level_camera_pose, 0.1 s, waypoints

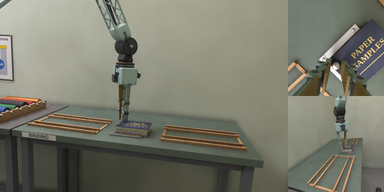R -88 300 1132, 0 100 0, 44 0 -90, 25. Base. Camera 369, 1 17 99, 100 -5 0
R478575533500600500544500410025 B500500500

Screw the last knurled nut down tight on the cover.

R478575533500600500590500457025
